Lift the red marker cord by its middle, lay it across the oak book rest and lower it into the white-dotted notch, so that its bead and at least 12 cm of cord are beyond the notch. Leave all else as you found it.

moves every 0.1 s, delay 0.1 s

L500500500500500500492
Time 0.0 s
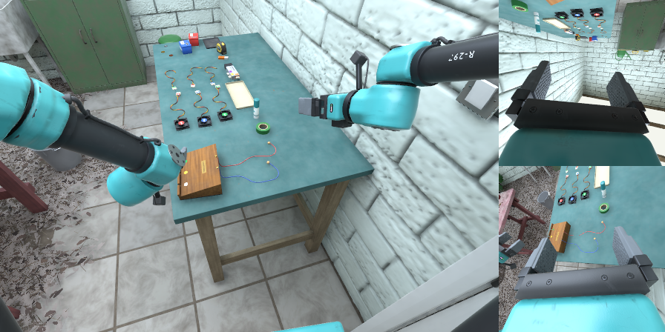C548 R541591389451544576587520545094 L441621377502542591401488508094

L505503503499502501500
L512508509496506501483
L520513515494510502500
L527517520492513503492
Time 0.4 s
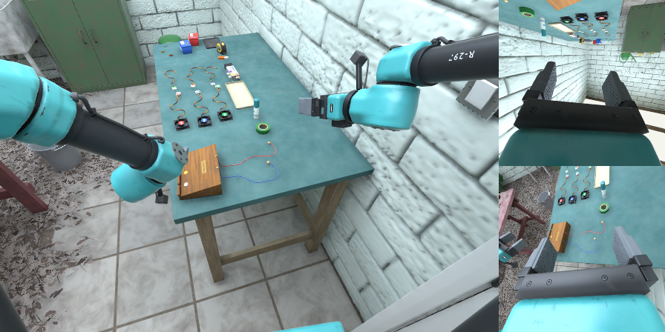C548 R541591389451544576587520545094 L446624381509547588402486517077

L532518522491515503500
L533518523490515503491
L532517522491516504500
L532516522491516504492
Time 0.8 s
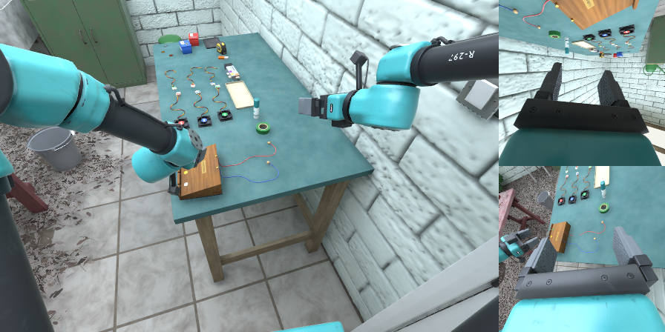C548 R541591389451544576587520544094 L460632391525559577410485541060

L531516522491516503500
L532516523492516503492
L531516523492516503500
L531516522492516504491
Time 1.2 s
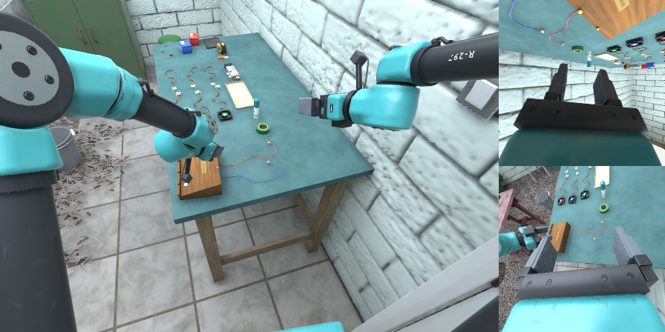C548 R542591389451544576587520544094 L474639401538570560424487563045

L531517522492516504500
L533518522492516504492
L533520523492516504500
L532522523492516504500
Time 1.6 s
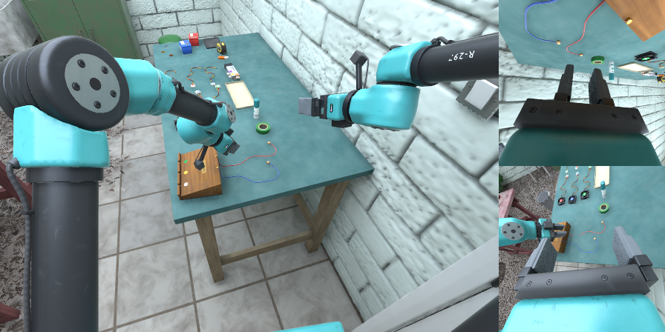C548 R541591389451544576587520544094 L489647411545579540442491581028

L532524524493516504500
L533527525493516505500
L531528523494515505500
L529528521495513504500
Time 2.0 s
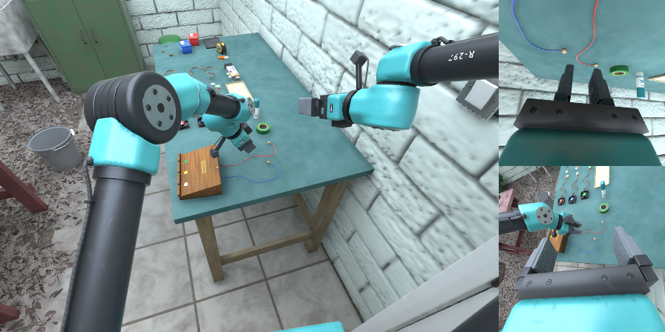C548 R541591389451544576587520544094 L503659421546586520464498593028

L523524518497510504500
L517520514498508503500
L511512508499505501500
L505505503
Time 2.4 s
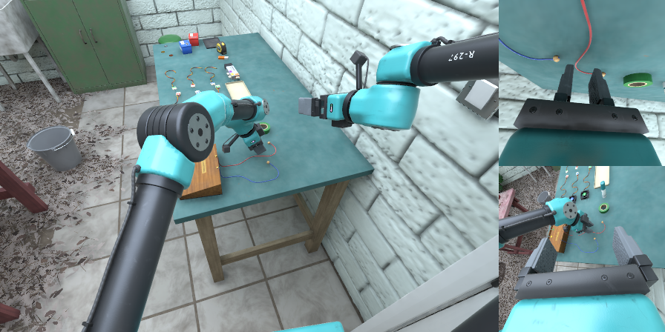C548 R541591389451544576587520544094 L511668427544589510476500597028

hold
hold
L500501500
L502507500
L504512501
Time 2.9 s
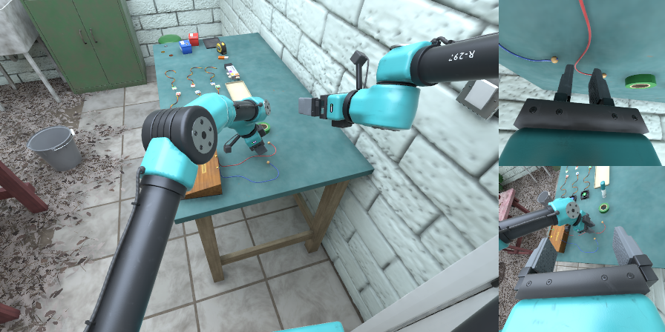C548 R541591389451544576587520545094 L512669428544589511476500597028

L504514501
L502513500
L500511500
L500507500
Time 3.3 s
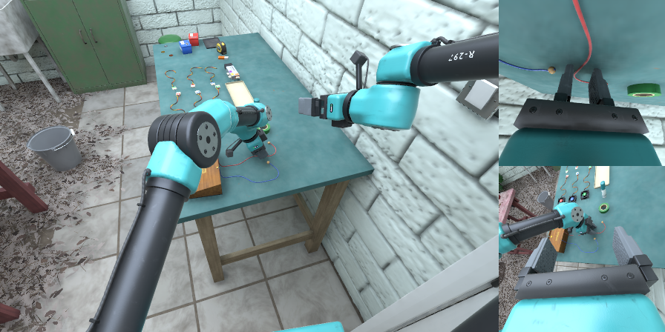C548 R541591389451544576587520545094 L513674428544589511476500597028

hold
hold
L500504500499500500472
hold
hold
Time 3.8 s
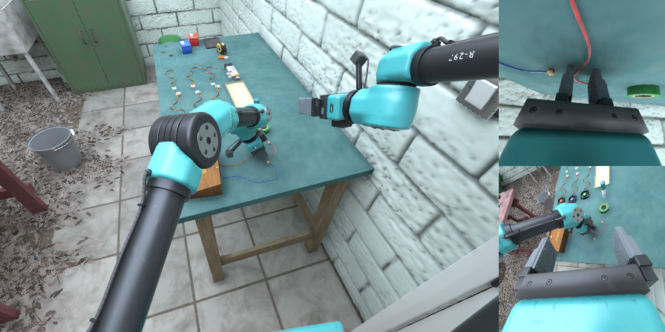C548 R541591389451544576587520545094 L513674429544589511476499597017

hold
hold
L501504497499500500500
L501499497500501500500
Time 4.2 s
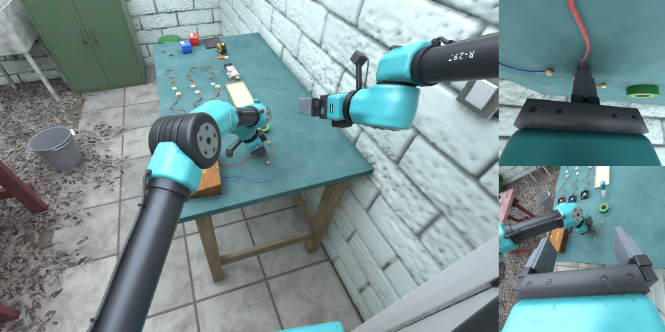C548 R541591389451544576587520545094 L513674428544589511476499597000

L501490497501502501500
L501476498504506502500
L501463499508510503500
L500455498510513504500
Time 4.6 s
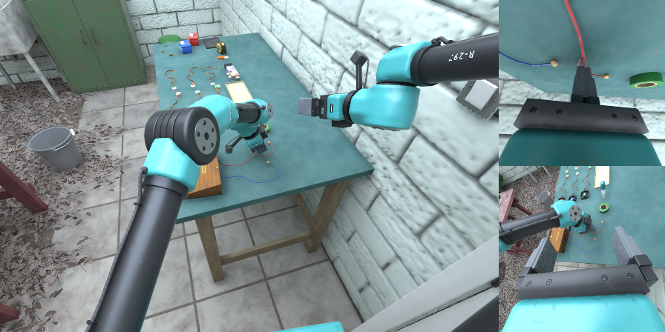C548 R541591389451544576587520545094 L513665427543589514485492599000

L500453497511514504500
L500458497510513505500
L501462498510513505500
L500472498510513505500
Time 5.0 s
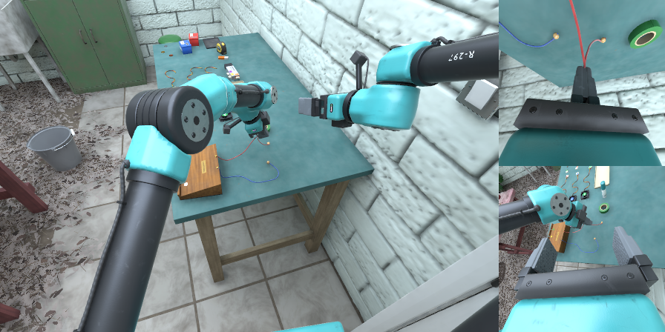C548 R541591389451544576587520545094 L513646426540590520507476597000

L500480497510514506500
L500487498508513506500
L499492498507511506500
L499495499505507504500
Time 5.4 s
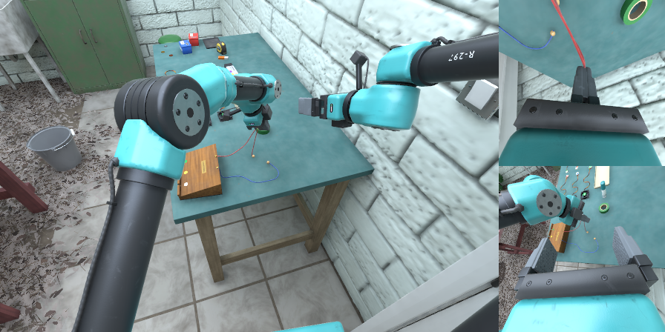C548 R541591389451544576587520545094 L513639425536590524527465589000

L500499499502503502500
hold
L501500500
hold
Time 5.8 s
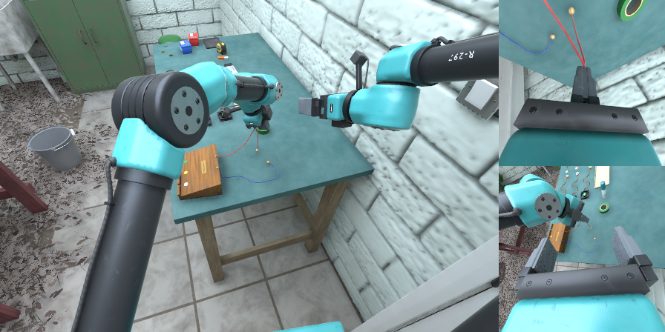C548 R541591389451544576587520545094 L513639425535590525531464588000

hold
hold
hold
hold
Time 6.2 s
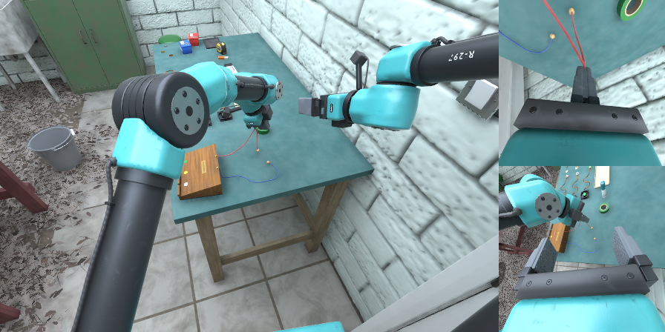C548 R541591389451544576587520545094 L513639425535590525530464588000

hold
hold
hold
hold
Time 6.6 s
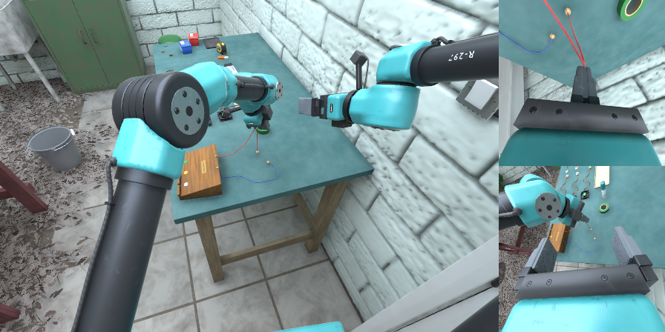C548 R541591389451544576587520545094 L513639425535590525530464588000

L498497498501502500500
L496493496503504501500
L494488494504505503500
L493485491504507504500
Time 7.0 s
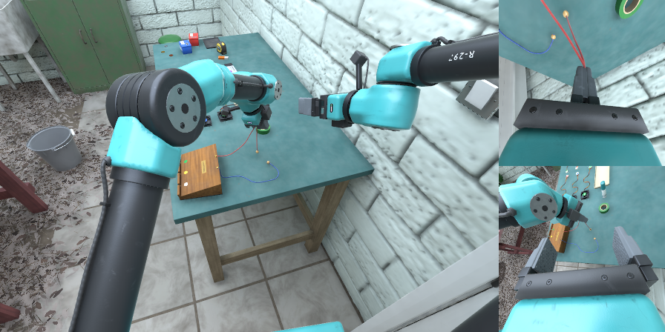C548 R542591389451544576587520545094 L511636423534590527535461585000

L489482488505509505500
L485479486506511506500
L482477483507513508500
L478477480508514509500
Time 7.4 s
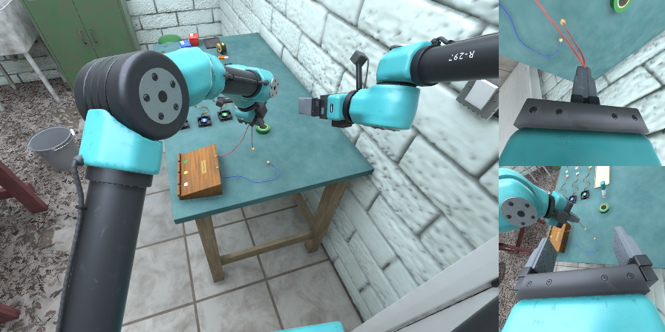C548 R541591389451544576587520545094 L505627417530590530553458574000

L475478479507515509500
L472481479506515509500
L470484479506515510500
L468487479506515510500
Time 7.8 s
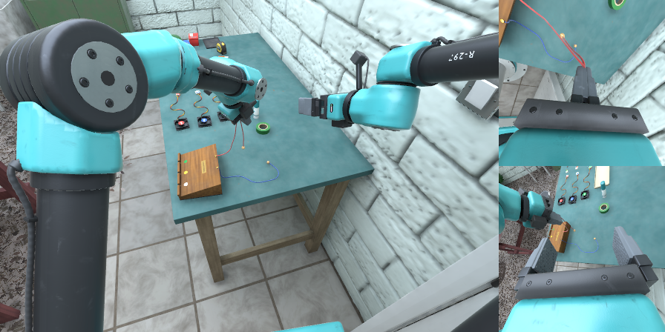C548 R541591389451544576587520545094 L493619408525591534573460555000

L466491480506515510500
L464494481505515510500
L463497483505514510500
L461499485504515511500
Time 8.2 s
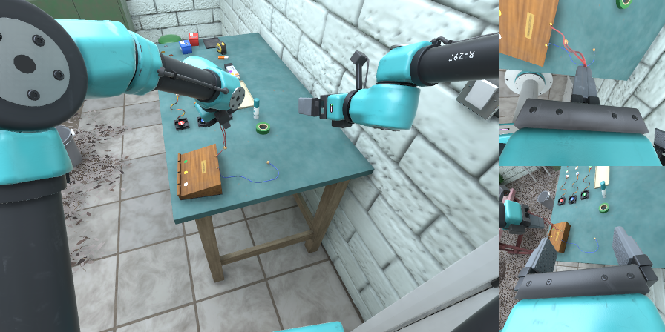C548 R541591389451544576587520545094 L477616399519591537589469533000

L460501488504515511500
L459504489503515511500
L459506491503515511500
L460509494502515511500
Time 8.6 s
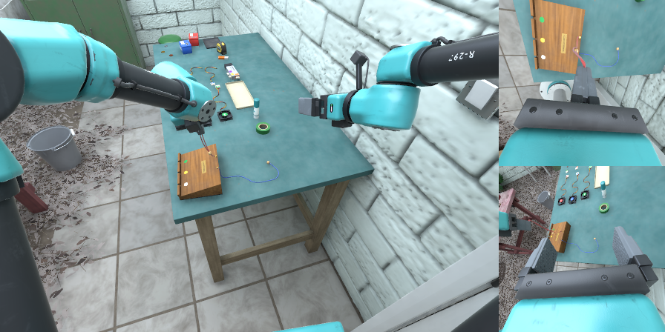C548 R542591389451544576587520545094 L459617395512592538598483509000

L460512495502515511500
L462514496502515511500
L464518495501515511500
L466522495500515511500
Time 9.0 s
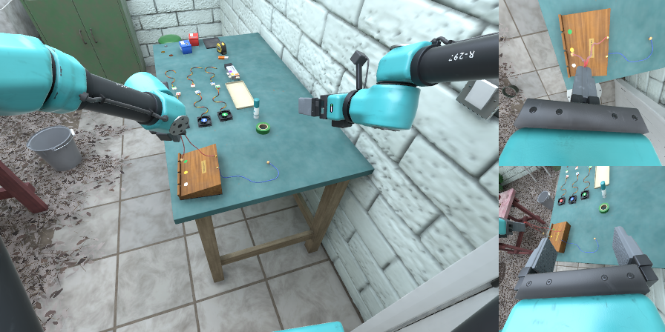C548 R542591389451544576587520545094 L442624393506592539599500486000

L470524493500515511500
L474526490500515511500
L479527487500515511500
L483529485499515511500
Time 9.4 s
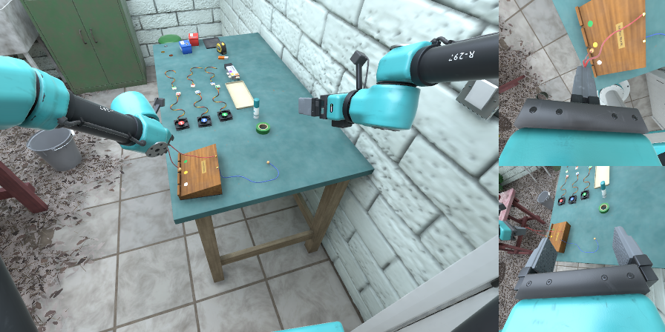C548 R541591389451544576587520545094 L431635389499592538591517463000

L489530482499515510500
L494530481498515510500
L498527481498514509500
L501523483498513508500
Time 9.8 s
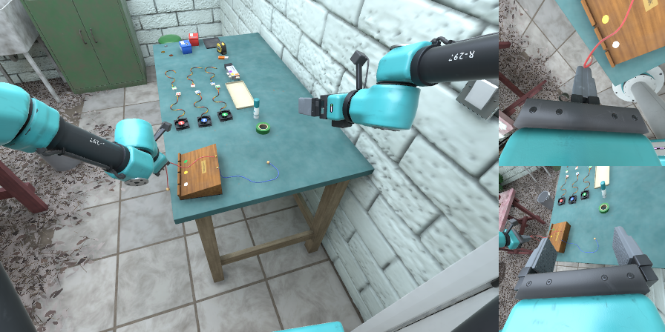C548 R542591389451544576587520545094 L428648381493593537578528444000

L502519486498511507500
L503515489498508505500
L501511492499506503500
L501508494499504502500
